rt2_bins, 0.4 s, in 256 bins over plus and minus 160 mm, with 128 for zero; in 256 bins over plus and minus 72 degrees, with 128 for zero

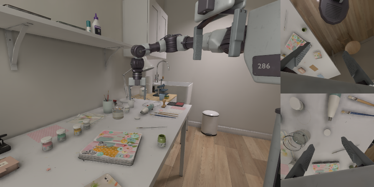R 410 -591 144, 0 0 -100, -95 31 0, 85. L 376 -29 377, 0 0 -100, 0 100 0, 104. Camera 663 256 339, -30 -94 -18, -95 31 0

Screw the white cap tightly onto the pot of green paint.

0 128 127 72 129 127 128 132 128 128 128 128 128 128 0
